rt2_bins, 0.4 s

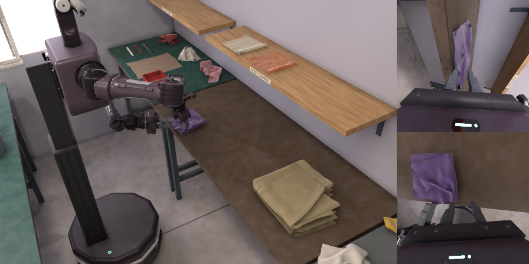R 458 -127 93, 21 17 -96, 15 -98 -14, 38. L 427 1 27, 93 -27 -24, 23 -7 97, 24. Base. Camera -120 -1565 1176, 33 73 -59, 89 -46 -7

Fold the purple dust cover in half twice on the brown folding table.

0 128 128 128 128 128 128 167 129 128 128 128 128 128 200 128 128 128
